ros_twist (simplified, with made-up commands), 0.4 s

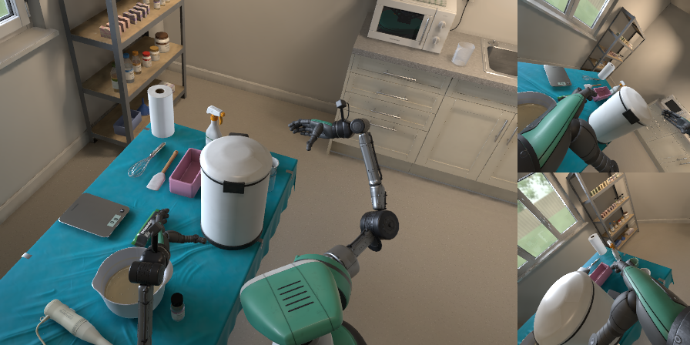R 300 -638 422, 66 58 -47, 57 -80 -19, 96, tips 15 -37 107, 21 130 107, 4 131 108, -13 130 105, -31 125 83. L 470 -145 418, -46 -83 -30, -89 43 18, 96, tips 15 36 106, 21 -130 107, 4 -130 108, -13 -130 104, -30 -124 85. Camera 113 543 1336, 18 -71 -68, -94 -33 9

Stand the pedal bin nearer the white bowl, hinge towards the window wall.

right_twist: {linear: {x: -0.002, y: -0.001, z: -0.092}, angular: {x: 0.00, y: 0.00, z: 0.00}}
right_gripper: {position: 0.096}
right_thumb: {thumb_x: 0.000, thumb_y: 0.000, thumb_z: 0.000}
right_index: {index_x: 0.000, index_y: 0.000, index_z: 0.000}
right_middle: {middle_x: 0.000, middle_y: 0.000, middle_z: 0.000}
right_ring: {ring_x: 0.000, ring_y: 0.000, ring_z: 0.000}
right_little: {little_x: 0.000, little_y: 0.000, little_z: 0.000}
left_twist: {linear: {x: -0.002, y: 0.000, z: -0.093}, angular: {x: 0.00, y: 0.00, z: 0.00}}
left_gripper: {position: 0.096}
left_thumb: {thumb_x: 0.000, thumb_y: 0.000, thumb_z: 0.000}
left_index: {index_x: 0.000, index_y: 0.000, index_z: 0.000}
left_middle: {middle_x: 0.000, middle_y: 0.000, middle_z: 0.000}
left_ring: {ring_x: 0.000, ring_y: 0.000, ring_z: 0.000}
left_little: {little_x: 0.000, little_y: 0.000, little_z: 0.000}
